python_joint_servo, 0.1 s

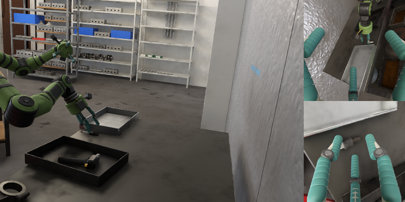R joints 37 53 -47 122 -150 93 -17, 507 -281 45, 52 -22 -82, 76 -32 57, 46. L joints 56 33 -24 82 129 -88 109, 488 89 324, -21 -97 -12, -94 23 -26, 102. Torso joints 757. Camera 101 -1397 482, 52 82 -25, 85 -52 9
right.servo_j([0.651, 0.918, -0.821, 2.122, -2.620, 1.622, -0.299])
right.gripper.move(0.046)
left.servo_j([0.976, 0.578, -0.423, 1.435, 2.252, -1.542, 1.910])
left.gripper.move(0.102)
torso.move(0.757)

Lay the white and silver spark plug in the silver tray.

right.servo_j([0.624, 0.906, -0.844, 2.080, -2.661, 1.568, -0.296])
